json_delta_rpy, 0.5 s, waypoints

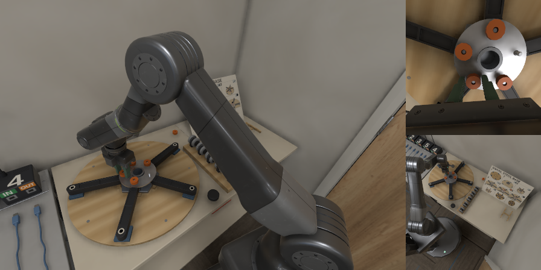R 562 339 62, 0 0 -100, -78 -62 0, 34. Base. Camera 14 311 641, 69 -39 -61, -43 -90 9

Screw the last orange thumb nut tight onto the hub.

{"arm": {"position": {"x": 0.7, "y": -0.7, "z": 14.5}, "rotation": {"roll": 0.0, "pitch": 0.1, "yaw": 0.3}, "grip": 0.34}, "base": {"forward": 0.4, "left": 0.3, "turn_left": 0.0}}
